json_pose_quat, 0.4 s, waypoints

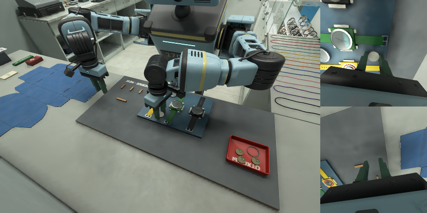R 532 -226 88, 0 1 -100, 0 -100 -1, 29. L 515 59 37, 0 0 -100, 98 -18 0, 31. Base. Camera 869 262 493, -61 -35 -71, -45 89 -5
{"right": {"position": [0.532, -0.226, 0.088], "rotation": [0.003, -1.000, -0.002, 0.001], "gripper": 0.029}, "left": {"position": [0.515, 0.059, 0.037], "rotation": [0.000, 0.768, 0.640, -0.002], "gripper": 0.031}, "base": [0.000, 0.000, 0.000]}

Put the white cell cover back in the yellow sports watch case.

{"left": {"position": [0.496, 0.046, 0.069], "rotation": [0.000, 0.783, 0.623, -0.002], "gripper": 0.028}}
